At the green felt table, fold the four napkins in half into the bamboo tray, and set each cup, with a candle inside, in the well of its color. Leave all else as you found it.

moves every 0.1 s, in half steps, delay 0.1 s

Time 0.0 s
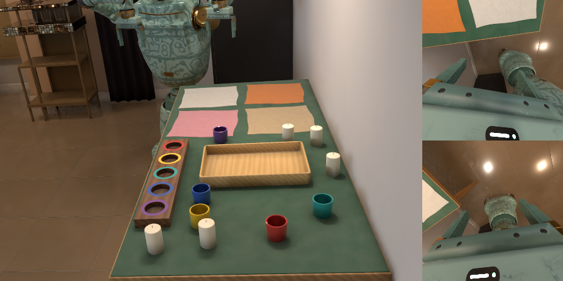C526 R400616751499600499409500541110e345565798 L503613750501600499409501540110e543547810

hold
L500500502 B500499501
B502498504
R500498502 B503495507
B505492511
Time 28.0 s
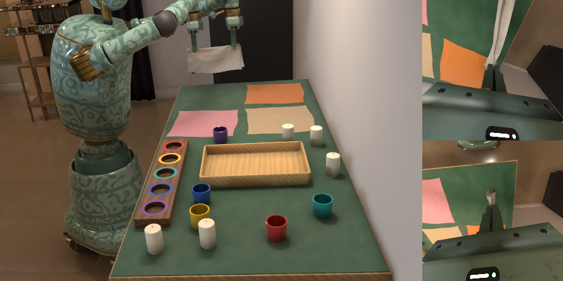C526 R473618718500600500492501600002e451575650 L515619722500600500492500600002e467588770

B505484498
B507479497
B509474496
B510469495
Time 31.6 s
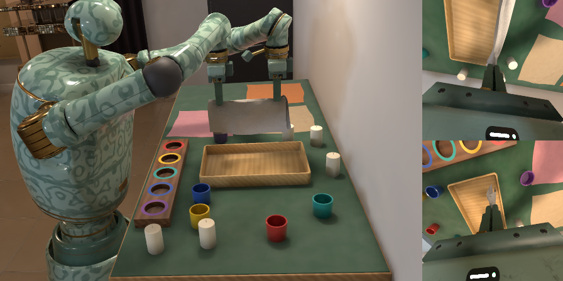C526 R497618556500600500507500600002e465575491 L540619553500600500507500600002e498588608

hold
hold
hold
hold
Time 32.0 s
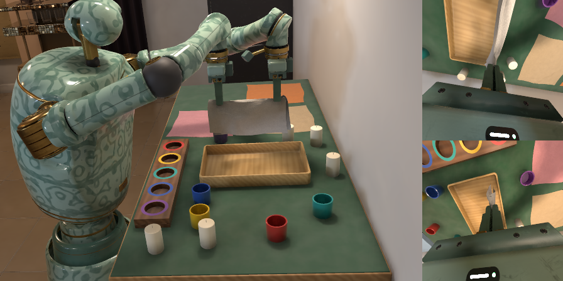C526 R497618556500600500507500600002e465575491 L539619553500600500507500600002e498588608

hold
hold
hold
hold
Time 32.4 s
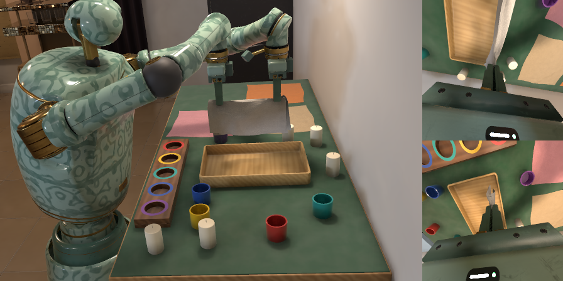C526 R497618556500600500507500600002e465575491 L539619553500600500507500600002e498588608

hold
hold
R498506500 L498506500
R498516500 L500514500
R500530502 L500528502
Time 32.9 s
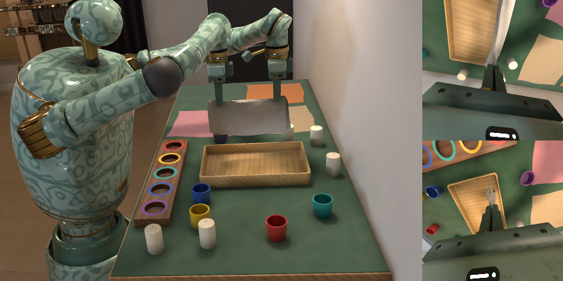C526 R497619556500600500507500600002e465575491 L539619553500600500507500600002e499589608

R502540502 L500542502
R500550502 L500552502
R500556500 L500556500
R499552494 L499550496
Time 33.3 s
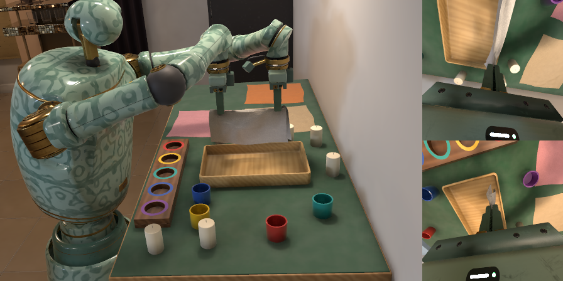C526 R497628556500600500507500600002e467580490 L540628553500600500507500600002e499595609

R499544490502500500500 L499542490502500500500
R498532484504500499500 L498532484
R497524478504500499500 L499524480504500499500
R497520476504500499500 L499518476504500497500
